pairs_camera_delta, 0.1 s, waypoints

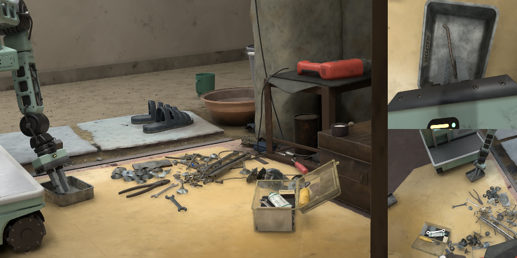R -413 190 1970, 41 91 0, -53 23 -82, 17. Camera 657, -6 -97 -24

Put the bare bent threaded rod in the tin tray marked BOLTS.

position x=+0 y=+0 z=+0 rotation rx=+0.0 ry=+0.0 rz=-0.1
